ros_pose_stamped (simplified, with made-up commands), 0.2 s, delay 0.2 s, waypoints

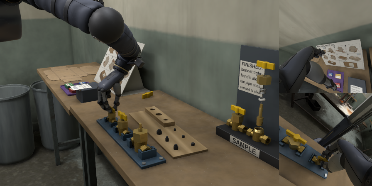R 224 -406 70, 2 -4 -100, -84 55 -4, 6, tips 16 34 125, 24 55 125, 6 55 125, -10 41 62, -22 39 57. L 580 -94 427, 0 0 -100, -100 0 0, 96, tips 15 12 123, 21 -106 124, 4 -106 125, -13 -107 122, -28 -104 102. Base. Camera -624 -1000 448, 83 47 -30, 48 -88 -3
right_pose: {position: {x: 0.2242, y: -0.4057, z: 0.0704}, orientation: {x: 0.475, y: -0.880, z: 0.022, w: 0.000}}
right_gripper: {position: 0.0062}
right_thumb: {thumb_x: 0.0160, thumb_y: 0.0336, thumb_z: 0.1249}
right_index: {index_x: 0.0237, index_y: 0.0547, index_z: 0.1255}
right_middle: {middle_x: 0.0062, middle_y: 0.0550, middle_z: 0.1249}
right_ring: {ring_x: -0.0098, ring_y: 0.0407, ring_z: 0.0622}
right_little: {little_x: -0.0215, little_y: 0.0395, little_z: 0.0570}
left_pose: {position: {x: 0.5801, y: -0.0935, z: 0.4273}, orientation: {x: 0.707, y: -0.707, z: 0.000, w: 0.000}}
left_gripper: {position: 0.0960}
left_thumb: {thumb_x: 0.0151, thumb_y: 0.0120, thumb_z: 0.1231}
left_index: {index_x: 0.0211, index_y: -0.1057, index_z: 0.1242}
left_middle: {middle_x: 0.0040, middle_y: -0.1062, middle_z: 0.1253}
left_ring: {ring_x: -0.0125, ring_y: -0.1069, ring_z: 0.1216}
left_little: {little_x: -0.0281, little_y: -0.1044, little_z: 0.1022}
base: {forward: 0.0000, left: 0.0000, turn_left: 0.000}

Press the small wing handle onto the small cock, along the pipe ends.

right_pose: {position: {x: 0.2244, y: -0.4061, z: 0.0697}, orientation: {x: 0.502, y: -0.865, z: 0.022, w: -0.001}}
right_gripper: {position: 0.0000}
right_thumb: {thumb_x: 0.0162, thumb_y: 0.0375, thumb_z: 0.1240}
right_index: {index_x: 0.0239, index_y: 0.0532, index_z: 0.1254}
right_middle: {middle_x: 0.0057, middle_y: 0.0526, middle_z: 0.1233}
right_ring: {ring_x: -0.0099, ring_y: 0.0406, ring_z: 0.0624}
right_little: {little_x: -0.0210, little_y: 0.0395, little_z: 0.0564}
left_pose: {position: {x: 0.5808, y: -0.0934, z: 0.4268}, orientation: {x: 0.707, y: -0.707, z: 0.000, w: 0.000}}
base: {forward: 0.0000, left: -0.0001, turn_left: 0.000}
